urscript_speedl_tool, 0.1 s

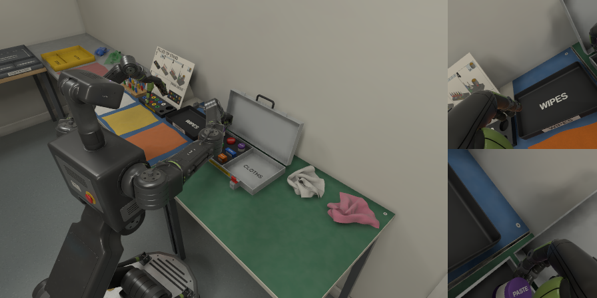R -31 873 1273, 1 100 0, 46 0 89, 29, tips 14 22 124, 24 66 125, 6 66 125, -10 43 56, -22 42 51. L -344 691 1298, 0 100 0, -61 0 -79, 96, tips 15 12 123, 21 -106 124, 4 -106 125, -13 -107 122, -28 -104 102. Base. Camera 937, -1 62 79, 100 2 0

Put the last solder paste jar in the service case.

speedl(in_tool([0.003, 0.003, 0.019, 0.00, 0.00, 0.00]), a=5) # right
rq_move(216) # right
set_thumb([0.000, 0.000, 0.000]) # right
set_index([0.000, 0.000, 0.000]) # right
set_middle([0.000, 0.000, 0.000]) # right
set_ring([0.000, 0.000, 0.000]) # right
set_little([0.000, 0.000, 0.000]) # right
speedl(in_tool([0.000, 0.000, 0.000, 0.00, 0.00, 0.00]), a=5) # left
rq_move(0) # left
set_thumb([0.000, 0.000, 0.000]) # left
set_index([0.000, 0.000, 0.000]) # left
set_middle([0.000, 0.000, 0.000]) # left
set_ring([0.000, 0.000, 0.000]) # left
set_little([0.000, 0.000, 0.000]) # left
set_base([0.000, 0.000, 0.00])
